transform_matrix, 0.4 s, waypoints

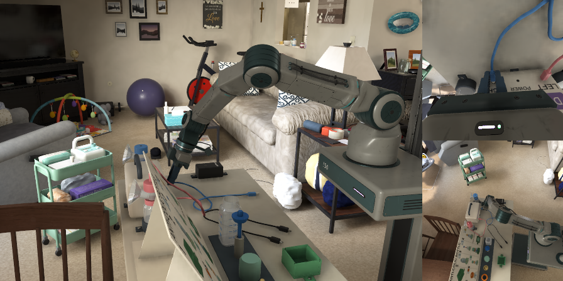R 657 -239 48, 38 3 -92, -8 100 0, 12. Base. Camera 754 1007 599, -18 -93 -31, -98 18 1
matrix: -0.921 -0.077 0.382 0.657 -0.072 0.997 0.027 -0.239 -0.383 -0.003 -0.924 0.048; gripper: 0.012
base: 0.000 0.000 0.000

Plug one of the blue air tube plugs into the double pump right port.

matrix: -0.922 -0.079 0.380 0.678 -0.074 0.997 0.028 -0.237 -0.381 -0.002 -0.925 0.046; gripper: 0.000
